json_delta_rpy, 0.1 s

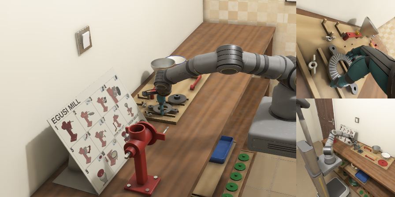R 582 -4 27, 0 -1 -100, 39 -92 1, 72, tips 13 -4 104, 18 80 105, 3 81 105. Base. Camera -59 1409 909, 39 -79 -47, -91 -41 -8

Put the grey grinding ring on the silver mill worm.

{"arm": {"position": {"x": 0.0, "y": 0.0, "z": 2.6}, "grip": 0.71}}
